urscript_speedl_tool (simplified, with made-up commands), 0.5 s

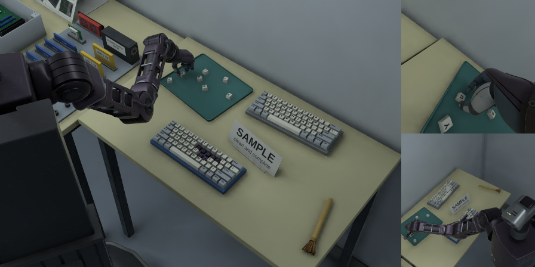R -92 1232 1325, -1 100 0, 79 1 61, 11, tips 12 23 104, 12 57 105, 5 37 62, -8 34 56, -18 33 50. Base. Camera 1260, -2 76 65, 100 2 0

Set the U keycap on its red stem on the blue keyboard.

speedl(in_tool([0.001, 0.000, 0.015, 0.00, 0.00, 0.00]), a=5)
rq_move(220)
set_thumb([0.000, 0.000, 0.000])
set_index([0.000, 0.000, 0.000])
set_middle([0.000, 0.000, 0.000])
set_ring([0.000, 0.000, 0.000])
set_little([0.000, 0.000, 0.000])
set_base([0.000, 0.000, 0.000])
